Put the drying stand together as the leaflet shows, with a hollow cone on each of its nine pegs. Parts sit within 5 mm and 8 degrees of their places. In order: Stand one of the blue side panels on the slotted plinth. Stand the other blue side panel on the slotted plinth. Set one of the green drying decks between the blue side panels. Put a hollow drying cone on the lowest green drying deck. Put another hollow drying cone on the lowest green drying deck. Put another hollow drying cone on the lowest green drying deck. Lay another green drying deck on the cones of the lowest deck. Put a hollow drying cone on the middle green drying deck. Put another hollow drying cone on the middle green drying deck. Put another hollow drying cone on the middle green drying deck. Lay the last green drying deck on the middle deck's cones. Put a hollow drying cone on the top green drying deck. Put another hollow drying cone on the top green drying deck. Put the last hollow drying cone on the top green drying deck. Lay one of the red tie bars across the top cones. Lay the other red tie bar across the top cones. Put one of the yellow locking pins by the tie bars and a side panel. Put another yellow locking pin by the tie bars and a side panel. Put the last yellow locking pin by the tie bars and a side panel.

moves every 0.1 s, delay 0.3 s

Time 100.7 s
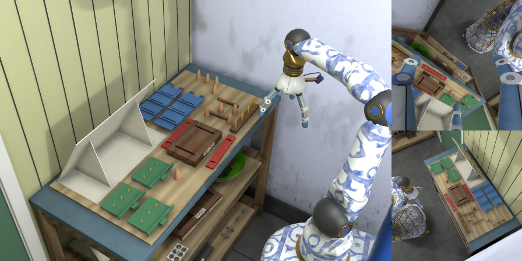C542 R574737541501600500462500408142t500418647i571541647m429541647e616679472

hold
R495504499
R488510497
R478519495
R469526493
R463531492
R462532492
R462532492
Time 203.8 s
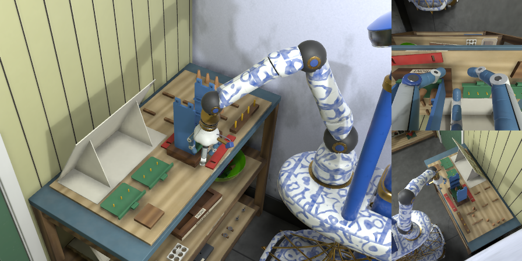C542 R506792543489599509411494454049t500467647i528516647m472517647e584692549

R452509471504500508500
R452509470504500508500
R451509471504500508500
R452509471504500508500
R452509470504500508500
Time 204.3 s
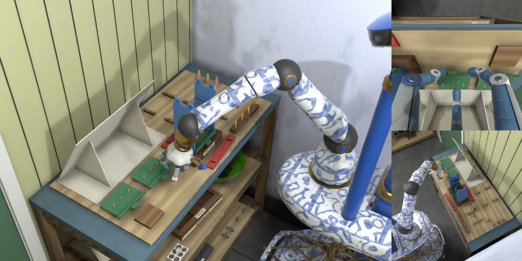C542 R478797526477596516413487453050t500467647i528516647m472517647e563707538

R454509472504500507500
R461507477504500506500
R471505484503499505500
R484503492
R494501498
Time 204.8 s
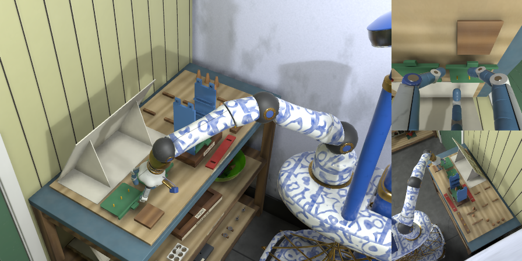C542 R454801511467592523414481452050t500467647i528516647m472517647e549731524

hold
R500499501500500501500
hold
hold
R500500500
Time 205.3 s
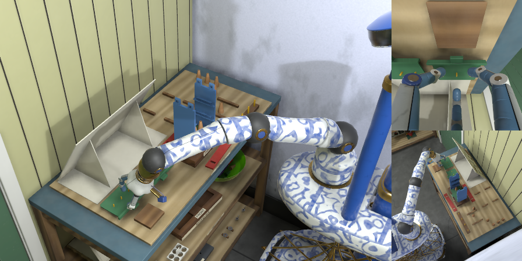C542 R448802508464590524415479451050t500467647i528516647m472517647e547737521

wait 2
R500504500
R500510500
R499516500
R499519501
R499518501
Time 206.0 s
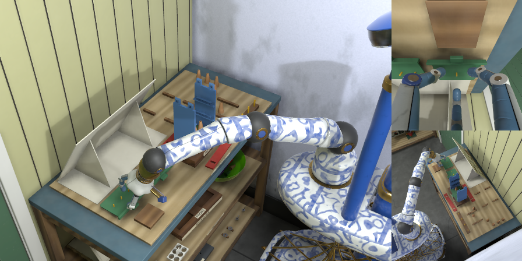C542 R448803508463590524415478451050t500467647i528516647m472517647e547737521

R500514500
R500510500
R500506500
R500503500
hold
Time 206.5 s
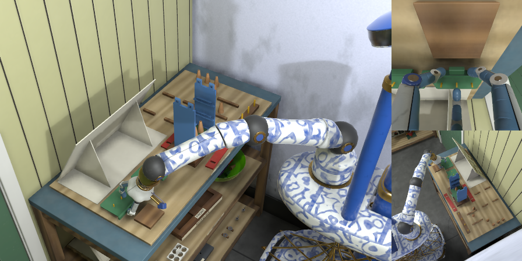C542 R448812508463590524415479451050t500467647i528516647m472517647e546740521

hold
hold
Rt500505500i496498500m504497500
hold
Rt500505500i496498500m504497500
Rt500505500i496498500m505498500
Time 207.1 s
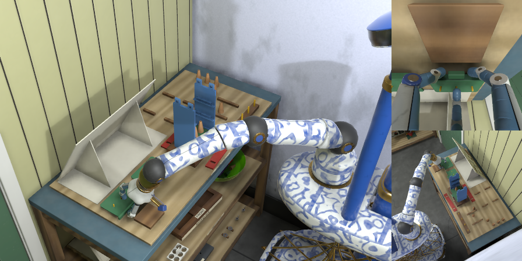C542 R448813508463590524415479451049t500467647i528516647m472517647e546741521

Rt500505500i496498500m505498500
Rt500505500i496497500m505498500
Rt500503500i498499500m504497500
Rt500500499i500500499m504497500
Rt500500499m504497500
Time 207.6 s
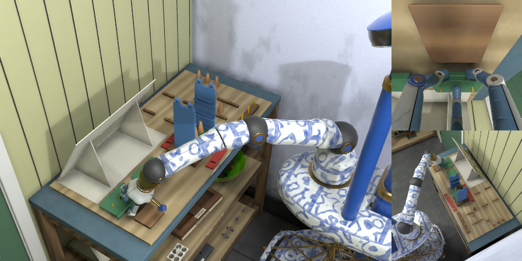C542 R448813508463590524415479451033t500476647i522513647m480512647e546741521

Ri500499500m505497500
Ri500499500m505497500
Rm505497500
Rm505497500
Rm505497500
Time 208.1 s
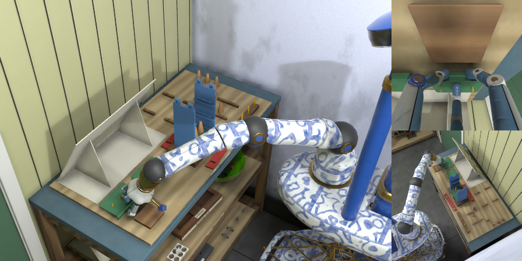C542 R448813508463590524415479451030t500475647i523514647m485509647e546741521

Rm505497500
Rm506497499
Rt500504499i495497498m505497497
Rt500508497i489494496m510494493
Rt500512495i485491493m514492490
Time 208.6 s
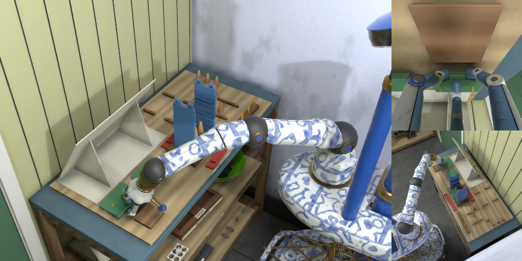C542 R448813508463590524415478451025t500475647i523513647m491505648e546741521

Rt500511496i486492494
Rt500507497i491495496m509495494
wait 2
R500493500t500507498
R502485501
R509478504
R519476507
R532478512
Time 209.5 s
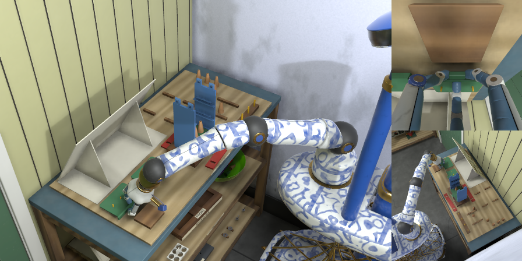C542 R448812508463590524415479451022t500477646i521513646m492504646e546739521

R543483516t500508496i490493495m511494493
R548486519t500510496i488492495m512493492
R549486519e534454516
R549486518e535460515
R549486518
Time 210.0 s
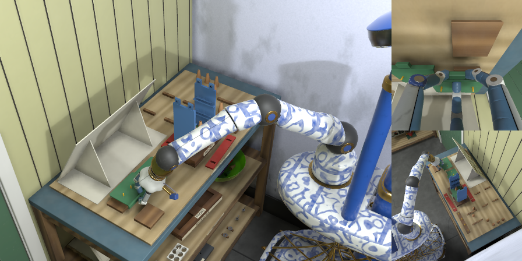C542 R460802513462589524416478451022t500477646i521513646m492505646e555719526

R548486518
R548486518
R548487519
R549487519
R547487519
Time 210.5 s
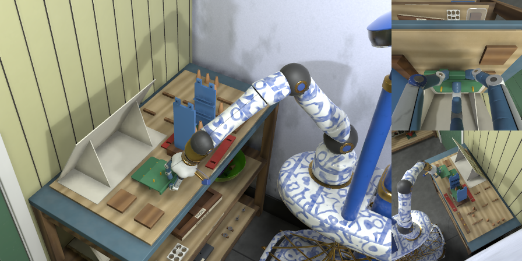C542 R485795522462589524416477451022t500477646i521513646m492504646e575698533

R546488520
R542491528
R536494534
R531497541
R530498544
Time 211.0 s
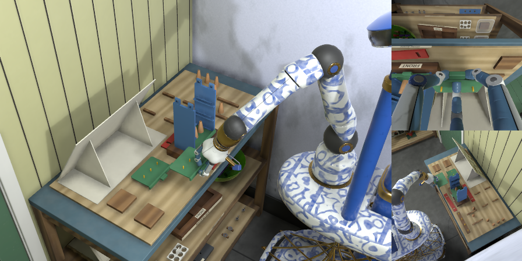C542 R510789532462590524416478451022t500477646i521513646m492504646e598686538

R529498545
R528497543
R523497535501500500500i488491494
R517498525
R509499514t500508497i490492496m510494494
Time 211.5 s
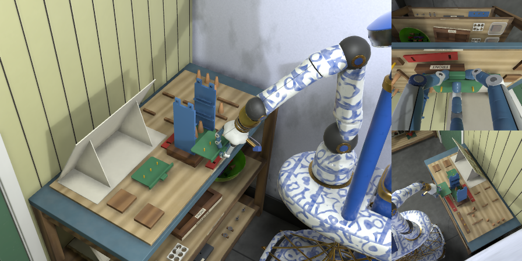C542 R529787555463590523415478452022t500477646i521513646m492504646e620682542

Rt500507498i492494497m508495496
hold
hold
Rt500507497
hold
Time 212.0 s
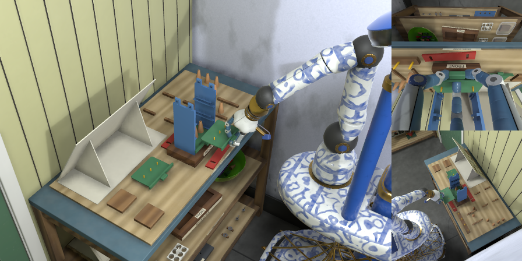C542 R535786564463590524416478451022t500477646i521512646m492504646e624682542

hold
R497499502499501499500
R494498504499501498500
R491498506499501497500
R490499507499501498500
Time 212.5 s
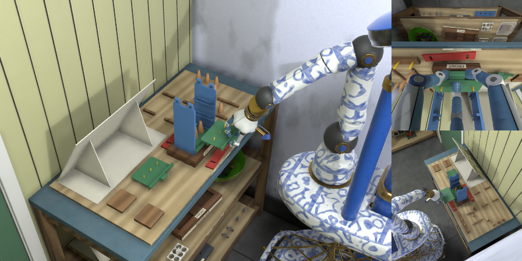C542 R535786564463590524415478451022t500477646i521512646m492504647e623682542

R491500507499501499500
R491501506
R494502504
R494502504
R493501505
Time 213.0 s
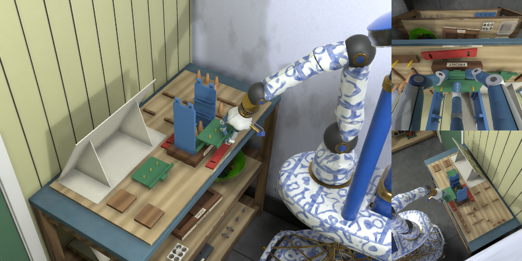C542 R530786567467591523414480454022t500477646i521512646m492504647e617682543

R489501508501500501500
R484500511
R479500514501500502500
R476500515501500502500
R476501515t500508497i491494496m508494495
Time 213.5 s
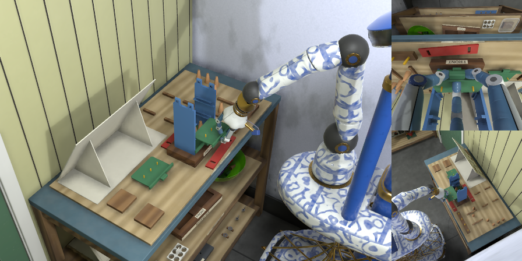C542 R526787569466591523414480453022t500477646i522512646m492504647e614683544

R479500514501500501500t500509496i489493495m509493493
R483500512t500508497i491494496m508494495
R489500507t500507497m507495495
R494500504
hold
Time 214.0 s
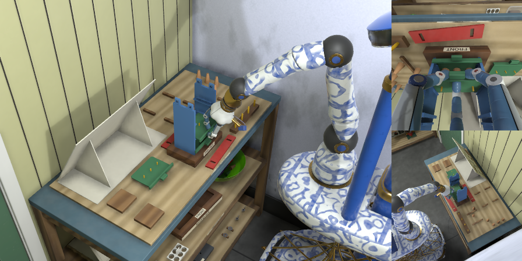C542 R515787577465590524414479453022t500477646i521512646m492504647e603685546

hold
hold
Rt500504499i496497499m504497498
Rt500499500i499500500m501500500
Ri501500500m499501500
Rt500498500i501501500m499501500
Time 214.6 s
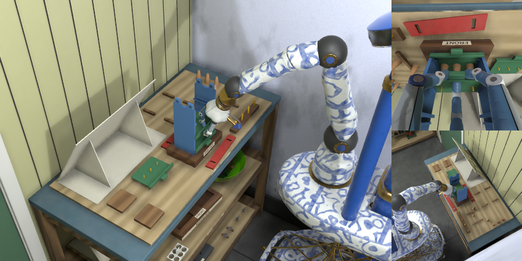C542 R512787579464590525414479453022t500476646i521512646m492504646e600685547

Rt500498500i502501500m498501500
Rt500498500i502502500m497501500
Rt500492500i507505500m489506500
Rm485509500
Rt500495500i504503500m486509500
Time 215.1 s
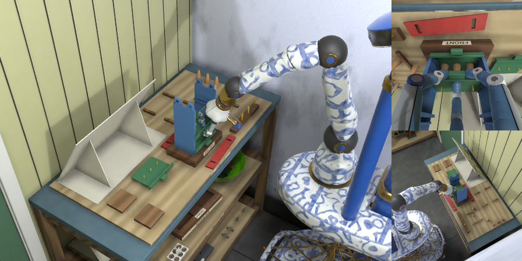C542 R512787579464590525414479453027t500473646i524513647m490505647e600685547

Rt500501500i501500500
Rt500503500i498499500
Ri497498500
hold
hold
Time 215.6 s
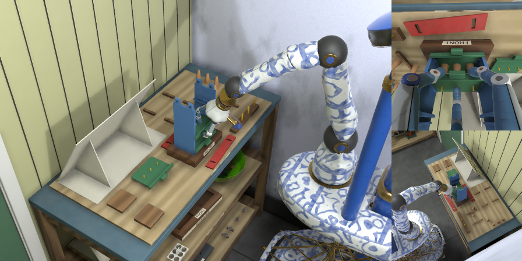C542 R512787579464590525414479453048t500467646i530517647m474515647e600685547

hold
R502494499t500504500i496498500m505497500
R506488496
R515482490t500504500i496498500
R524481486t500504500i496498500m504498500
R531487490498502499500t500501500i498499499m502499499
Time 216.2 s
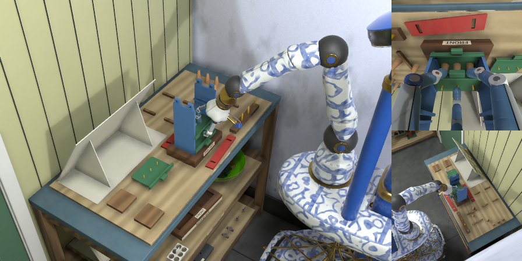C542 R512786578464590525414479453041t500471646i525514647m475514647e601685547

R535495499497505497500t500504499i494496498m507496498
R534506516494508494500t500500501i499499500m501499500
R532514531492511493500t500504499i495497499m505497498
R524517541492511492500t500501501i501501501m498501501
R517517545492511492500
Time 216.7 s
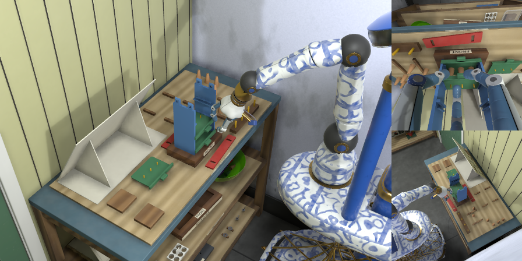C542 R526780575467591524412479457029t500476646i519511645m482511646e615682544

R505516548493511493500
R496515550494510494500
R492514551494509494500
R491514552494509494500
R491514552494509495500
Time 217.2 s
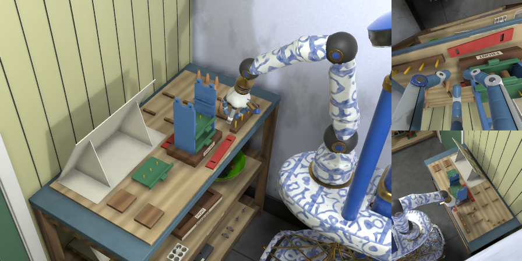C542 R536788597483597515403486478029t500477647i519511646m481511646e608684549

R491515551494509495500
R491514551495509495500
R492514549495509495500
R494512540496508496500
R496508530497506498500
